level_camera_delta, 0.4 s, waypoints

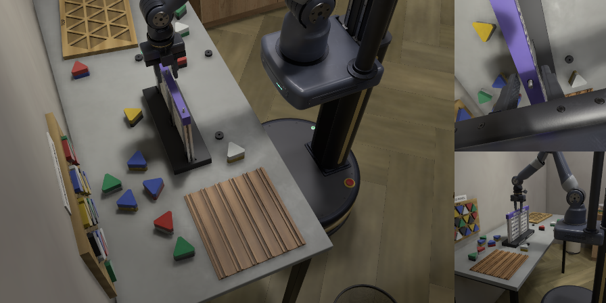R -177 931 917, 0 100 0, 93 0 37, 36. Base. Camera 1167, -1 82 57, 100 1 0

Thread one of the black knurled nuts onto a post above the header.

R505448499 B500500500
